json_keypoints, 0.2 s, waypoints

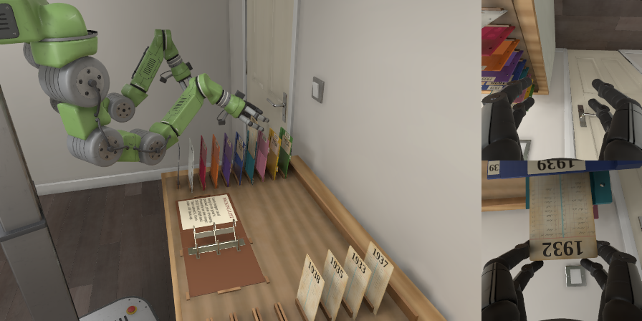R 698 -88 253, 77 -30 -56, 37 93 2, 75, tips 18 -47 147, 18 43 147, -18 39 147, -18 -40 147. L 590 220 288, 39 -15 -91, 35 94 0, 94, tips 18 55 147, 18 -55 147, -18 -55 147, -18 54 147. Base. Camera -48 -1060 719, 50 73 -46, 82 -57 -1
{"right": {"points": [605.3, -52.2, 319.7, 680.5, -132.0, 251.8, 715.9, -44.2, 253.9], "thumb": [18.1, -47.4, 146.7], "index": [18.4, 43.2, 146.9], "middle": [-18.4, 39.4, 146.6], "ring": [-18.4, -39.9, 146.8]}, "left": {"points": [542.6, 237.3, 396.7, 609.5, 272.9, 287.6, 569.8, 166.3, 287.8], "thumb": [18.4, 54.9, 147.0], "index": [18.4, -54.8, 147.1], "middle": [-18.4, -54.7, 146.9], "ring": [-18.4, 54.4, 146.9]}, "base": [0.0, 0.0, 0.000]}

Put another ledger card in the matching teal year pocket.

{"right": {"points": [604.8, -52.1, 299.9, 682.9, -124.8, 232.2, 712.6, -50.9, 233.8], "thumb": [18.1, -46.1, 146.8], "index": [18.4, 40.4, 146.9], "middle": [-18.4, 39.1, 146.5], "ring": [-18.4, -39.6, 146.8]}, "left": {"points": [542.4, 237.0, 396.8, 609.4, 273.0, 287.8, 569.6, 166.1, 287.8], "thumb": [18.4, 55.8, 147.0], "index": [18.4, -54.7, 147.0], "middle": [-18.4, -54.6, 146.8], "ring": [-18.4, 54.7, 146.9]}, "base": [0.0, -0.1, 0.000]}
